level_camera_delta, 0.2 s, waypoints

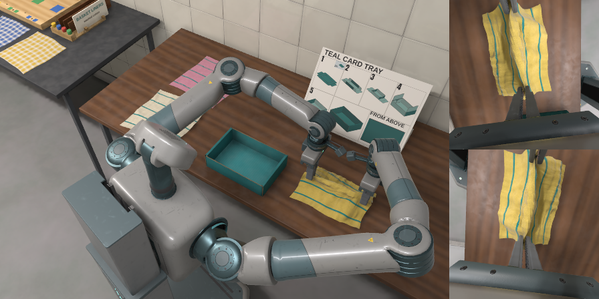R 426 1194 764, 1 100 0, 56 -1 83, 7. L 260 1195 873, 0 100 0, -56 0 -83, 8. Base. Camera 1257, -3 77 64, 100 4 0

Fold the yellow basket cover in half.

R496466493500501500497 L495466494500501500499 B500500500
